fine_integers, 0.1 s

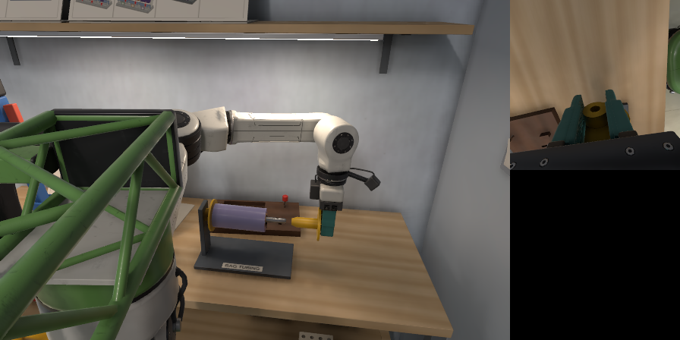R 730 -322 121, 0 0 -100, -99 13 0, 30. Base. Camera 37 -165 589, 91 2 -42, 2 -100 0
72956,-32174,12074,-20688,23609,-37,3029,0,0,0

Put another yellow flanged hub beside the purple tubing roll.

73031,-32023,12078,-20691,23596,-37,105,-1,-2,-2
